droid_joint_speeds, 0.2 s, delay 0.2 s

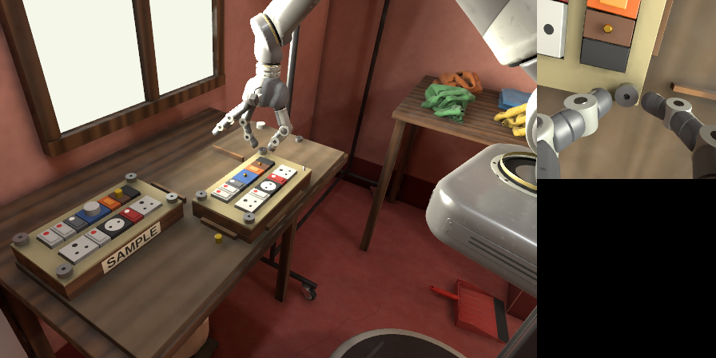R joints -17 44 -15 93 4 58 -49, 632 87 102, -7 7 -99, 90 44 -3, 27, tips 0 -26 175, 30 125 157, 0 24 178, -30 125 157. Torso joints 768. Camera 4 662 566, 59 -57 -57, -66 -75 7

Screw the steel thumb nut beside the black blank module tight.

[0.41, -0.01, 0.56, -0.03, -0.52, -0.02, -1.79, 0.82, 0.000, 0.000, 0.000, 0.000, 0.000, 0.000, 0.000, 0.000, 0.000, 0.000, 0.000, 0.000, 0.000]
